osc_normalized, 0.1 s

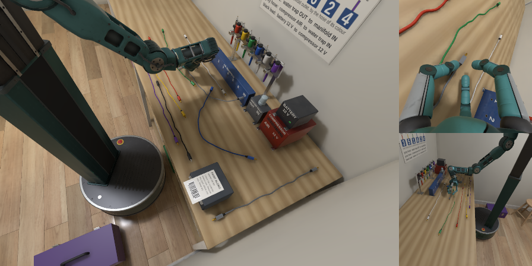R 353 427 811, -27 72 -64, 70 60 39, 30, tips 0 -23 153, 20 12 153, -20 12 152. Base. Camera 441 -419 1432, 3 55 -84, 99 9 9

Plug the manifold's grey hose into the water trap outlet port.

[-0.014, 0.056, -0.051, 0.000, 0.000, 0.000, 0.66, 0.000, 0.017, -0.005, -0.021, -0.014, -0.007, 0.025, -0.014, -0.009, 0.000, 0.000, 0.000]
